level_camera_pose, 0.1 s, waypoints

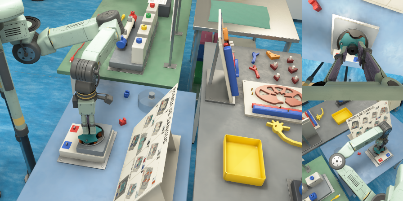R -174 859 832, 0 100 0, 7 0 -100, 29. Base. Camera 975, 4 66 75, 100 -6 0
R457715458500600500507500400029 B500500500

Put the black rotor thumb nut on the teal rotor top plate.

R456716458500600500424500435000
